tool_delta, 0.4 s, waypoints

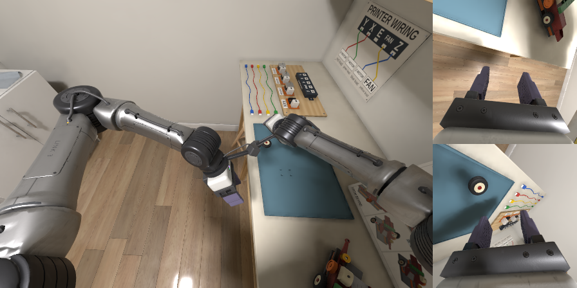R 219 467 418, 4 71 70, -68 -49 54, 55. L 51 447 161, 49 82 -30, -1 -34 -94, 55. Base. Head 34 54. Camera 597, 0 81 59, 100 0 0

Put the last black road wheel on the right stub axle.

R504490525490484445500 L500501500500499500500 B500500500 E498500
